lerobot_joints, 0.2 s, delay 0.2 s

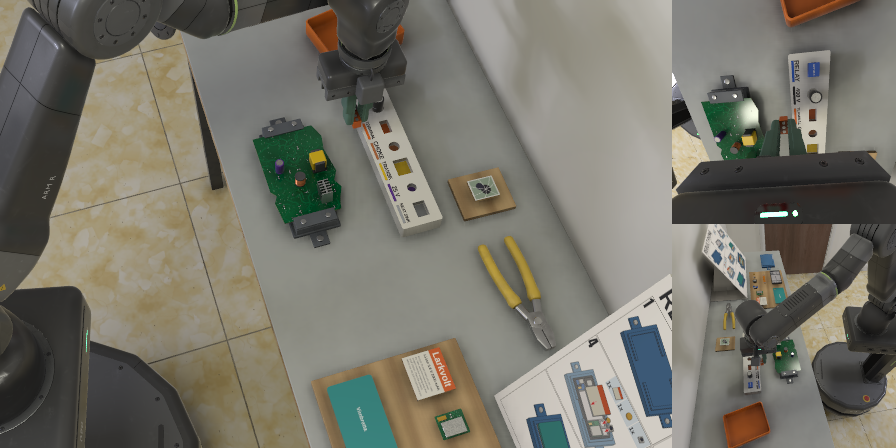R joints -38 48 63 1 70 115, 570 318 74, -4 -1 -100, 97 22 -4, 11. Torso joints 376. Camera 446 -437 1091, 7 49 -87, 100 -9 3
{"j1.pos": -37.8, "j2.pos": 48.4, "j3.pos": 63.4, "j4.pos": 0.9, "j5.pos": 70.1, "j6.pos": 114.6, "grip.pos": 10, "t1.pos": 375.6}

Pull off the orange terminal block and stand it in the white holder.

{"j1.pos": -35.8, "j2.pos": 53.7, "j3.pos": 53.3, "j4.pos": 0.7, "j5.pos": 74.7, "j6.pos": 112.8, "grip.pos": 0, "t1.pos": 375.6}
